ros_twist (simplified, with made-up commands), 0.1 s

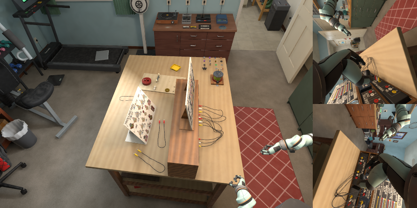R 498 -155 217, 71 -1 -71, 0 100 -1, 10, tips 15 24 91, 14 56 92, 5 37 62. L 500 167 217, 70 0 -71, -1 100 -1, 10, tips 15 -24 90, 14 -56 92, 6 -37 62. Base. Camera 439 717 1413, 54 -37 -76, -62 -78 -6

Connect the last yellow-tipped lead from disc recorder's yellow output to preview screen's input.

right_twist: {linear: {x: 0.000, y: 0.000, z: 0.000}, angular: {x: 0.00, y: 0.00, z: 0.00}}
right_gripper: {position: 0.010}
right_thumb: {thumb_x: 0.000, thumb_y: 0.000, thumb_z: 0.000}
right_index: {index_x: 0.000, index_y: 0.000, index_z: 0.000}
right_middle: {middle_x: 0.000, middle_y: 0.000, middle_z: 0.000}
left_twist: {linear: {x: 0.000, y: 0.000, z: 0.000}, angular: {x: 0.00, y: 0.00, z: 0.00}}
left_gripper: {position: 0.010}
left_thumb: {thumb_x: 0.000, thumb_y: 0.000, thumb_z: 0.000}
left_index: {index_x: 0.000, index_y: 0.000, index_z: 0.000}
left_middle: {middle_x: 0.000, middle_y: 0.000, middle_z: 0.000}
cmd_vel: {linear: {x: -0.053, y: 0.120}, angular: {z: -0.13}}
